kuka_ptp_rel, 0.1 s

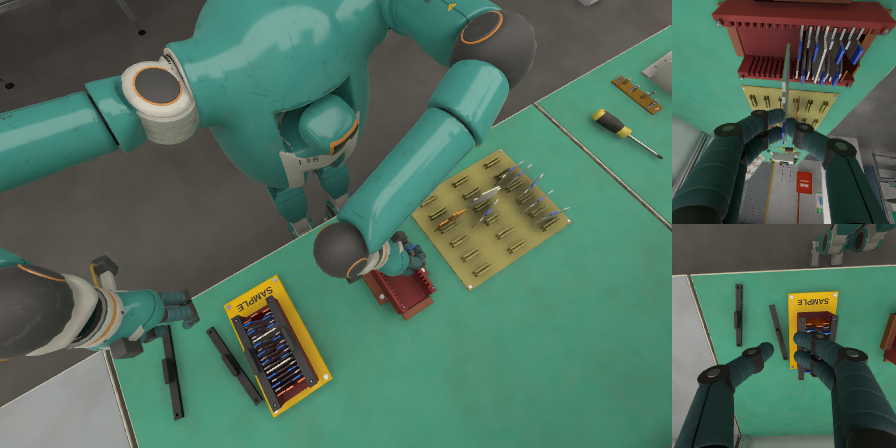R joints 80 104 -53 117 112 -98 -54, 341 -389 236, 0 0 -100, 0 100 0, 21, tips 0 -20 145, 12 18 147, -12 18 147. L joints 122 15 -101 78 -74 102 -102, 431 18 153, 10 59 -80, -100 5 -8, 0, tips 0 7 144, 12 -6 146, -12 -6 146. Torso joints 481. Base. Camera 501 -175 713, -32 17 -93, 53 85 -3

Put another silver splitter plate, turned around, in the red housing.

R: GRIP(21.6)
L: PTP_REL {A1 -0.18, A2 0.04, A3 -0.03, A4 0.10, A5 -0.10, A6 -0.13, A7 -0.27}
